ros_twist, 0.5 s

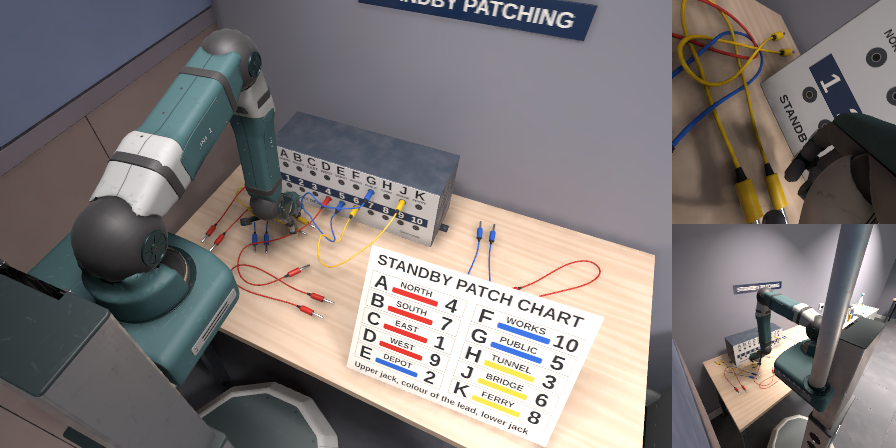R 526 37 30, 10 -18 -98, 95 32 4, 18, tips 17 24 107, 17 70 108, 7 43 74. Base. Camera -154 -431 963, 58 30 -76, 41 -91 -5

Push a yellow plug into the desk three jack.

twist: {linear: {x: -0.011, y: 0.012, z: -0.062}, angular: {x: 0.00, y: 0.00, z: 0.03}}
gripper: {position: 0.018}
thumb: {thumb_x: 0.000, thumb_y: 0.000, thumb_z: 0.000}
index: {index_x: 0.000, index_y: 0.000, index_z: 0.000}
middle: {middle_x: 0.000, middle_y: 0.000, middle_z: 0.000}
cmd_vel: {linear: {x: 0.000, y: 0.000}, angular: {z: 0.000}}
